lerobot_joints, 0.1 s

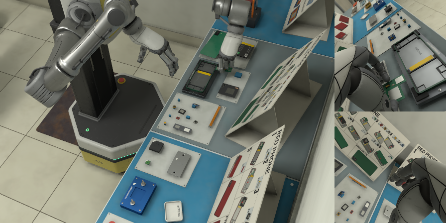R joints 61 89 -14 110 -91 99 -143, 508 -352 298, -1 -1 -100, 100 0 -1, 104, tips 9 -10 133, 25 112 135, 7 113 135, -11 113 131. L joints 71 33 -53 99 87 -71 -13, 638 -49 42, -2 2 -100, -6 100 2, 23, tips 15 -24 122, 17 -77 123, 7 -48 70, -11 -45 62. Torso joints 578. Camera 1024 -1226 1292, -31 55 -78, 91 42 -7
{"right_j1.pos": 61.4, "right_j2.pos": 88.9, "right_j3.pos": -13.9, "right_j4.pos": 110.4, "right_j5.pos": -90.8, "right_j6.pos": 98.8, "right_j7.pos": -142.7, "right_grip.pos": 100, "right_thumb_x.pos": 8.8, "right_thumb_y.pos": -9.9, "right_thumb_z.pos": 133.1, "right_index_x.pos": 24.9, "right_index_y.pos": 112.2, "right_index_z.pos": 134.9, "right_middle_x.pos": 6.5, "right_middle_y.pos": 112.7, "right_middle_z.pos": 135.3, "right_ring_x.pos": -11.4, "right_ring_y.pos": 113.1, "right_ring_z.pos": 131.3, "left_j1.pos": 71.2, "left_j2.pos": 32.9, "left_j3.pos": -52.9, "left_j4.pos": 98.7, "left_j5.pos": 86.9, "left_j6.pos": -71.2, "left_j7.pos": -12.5, "left_grip.pos": 22, "left_thumb_x.pos": 15.3, "left_thumb_y.pos": -23.5, "left_thumb_z.pos": 121.8, "left_index_x.pos": 17.0, "left_index_y.pos": -77.4, "left_index_z.pos": 123.0, "left_middle_x.pos": 6.7, "left_middle_y.pos": -48.2, "left_middle_z.pos": 70.2, "left_ring_x.pos": -10.6, "left_ring_y.pos": -44.9, "left_ring_z.pos": 62.0, "t1.pos": 577.7}

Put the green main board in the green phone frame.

{"right_j1.pos": 61.1, "right_j2.pos": 88.9, "right_j3.pos": -13.8, "right_j4.pos": 110.6, "right_j5.pos": -90.9, "right_j6.pos": 98.6, "right_j7.pos": -142.6, "right_grip.pos": 100, "right_thumb_x.pos": 8.8, "right_thumb_y.pos": -9.9, "right_thumb_z.pos": 133.1, "right_index_x.pos": 24.9, "right_index_y.pos": 112.2, "right_index_z.pos": 134.9, "right_middle_x.pos": 6.5, "right_middle_y.pos": 112.7, "right_middle_z.pos": 135.4, "right_ring_x.pos": -11.4, "right_ring_y.pos": 113.0, "right_ring_z.pos": 131.4, "left_j1.pos": 70.7, "left_j2.pos": 34.0, "left_j3.pos": -53.7, "left_j4.pos": 103.9, "left_j5.pos": 86.9, "left_j6.pos": -71.3, "left_j7.pos": -8.8, "left_grip.pos": 8, "left_thumb_x.pos": 15.2, "left_thumb_y.pos": -28.1, "left_thumb_z.pos": 121.1, "left_index_x.pos": 17.2, "left_index_y.pos": -73.3, "left_index_z.pos": 121.9, "left_middle_x.pos": 6.7, "left_middle_y.pos": -48.3, "left_middle_z.pos": 70.1, "left_ring_x.pos": -10.6, "left_ring_y.pos": -44.9, "left_ring_z.pos": 61.9, "t1.pos": 579.6}
